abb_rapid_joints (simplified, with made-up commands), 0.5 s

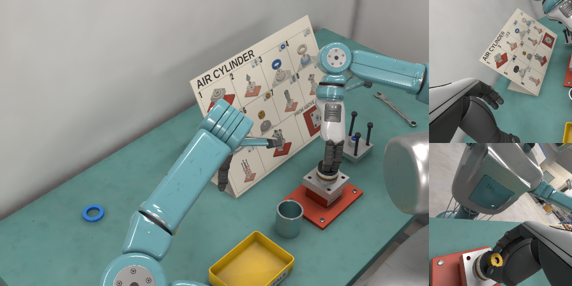R joints 115 25 -86 72 133 -99 -86, 515 -99 128, 0 0 -100, -78 62 0, 22, tips 15 28 124, 24 66 125, 6 65 126. L joints 129 52 -77 113 88 -87 47, 526 191 231, 0 0 -100, -96 28 0, 63, tips 15 -8 125, 21 -86 126, 4 -86 126. Torso joints 151. Base. Camera -159 618 1005, 64 -39 -66, -52 -85 0
T_ROB_R: MoveAbsJ [115.0,24.5,-85.5,72.5,132.7,-99.5,-86.0], v10, fine, tool0;
T_ROB_R: g_MoveTo 22.5;
T_ROB_R: Set_thumb [15.1,28.0,124.2];
T_ROB_R: Set_index [24.0,65.8,125.5];
T_ROB_R: Set_middle [6.2,65.3,125.5];
T_ROB_L: MoveAbsJ [128.9,52.0,-77.1,113.4,88.0,-87.0,47.4], v10, fine, tool0;
T_ROB_L: g_MoveTo 63.4;
T_ROB_L: Set_thumb [14.7,-7.7,124.8];
T_ROB_L: Set_index [21.1,-86.1,125.8];
T_ROB_L: Set_middle [4.2,-86.0,125.7];
Set_torso [150.9];
Set_base [0.0,0.0,0.0];

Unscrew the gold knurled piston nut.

T_ROB_R: MoveAbsJ [125.2,44.4,-96.1,105.0,116.8,-58.4,-20.4], v300, fine, tool0;
T_ROB_R: g_MoveTo 31.0;
T_ROB_R: Set_thumb [15.0,24.6,124.1];
T_ROB_R: Set_index [24.0,71.0,125.5];
T_ROB_R: Set_middle [6.3,71.0,125.2];
T_ROB_L: MoveAbsJ [128.9,52.0,-77.0,113.5,88.0,-86.9,47.4], v10, fine, tool0;
T_ROB_L: g_MoveTo 63.5;
T_ROB_L: Set_thumb [14.8,-7.3,124.8];
T_ROB_L: Set_index [21.0,-86.3,125.8];
T_ROB_L: Set_middle [4.2,-85.1,125.1];
Set_base [0.0,0.1,0.0];
